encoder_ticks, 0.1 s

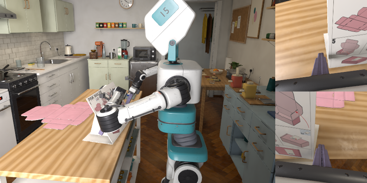R joints 76 96 -91 134 61 -62 53, 388 -395 83, 42 -5 -91, -12 -99 0, 0. L joints 74 32 -86 122 51 -90 82, 446 74 84, 43 -5 -90, -12 -99 0, 0. Torso joints 404. Base. Camera 108 1149 640, 12 -95 -28, -99 -13 0
2911,3136,1015,3570,2737,1345,2648,0,2886,2409,1075,3438,2624,1023,2979,0,404,0,0,2048

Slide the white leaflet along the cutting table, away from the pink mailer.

2892,3110,1000,3557,2700,1361,2678,5,2868,2395,1062,3415,2598,1039,2978,0,404,0,0,2048
